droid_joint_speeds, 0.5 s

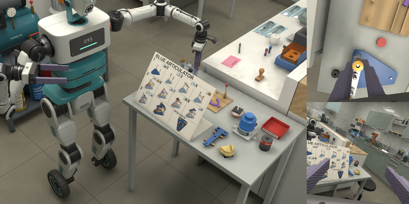R joints 5 39 54 136 -63 81 -28, 340 -254 1247, 59 80 -7, 79 -57 23, 128. L joints 73 87 -72 86 89 -91 -157, 384 581 956, 1 1 -100, 43 -90 0, 25. Torso joints 389. Base. Camera 1530 -913 2218, -54 54 -64, 68 73 5

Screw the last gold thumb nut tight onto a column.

[0.00, 0.00, 0.00, 0.00, 0.00, 0.00, 0.00, 0.00, 0.00, -0.01, 0.00, -0.01, 0.00, -0.02, -0.01, 0.69, 0.000, 0.000, 0.000, 0.000]
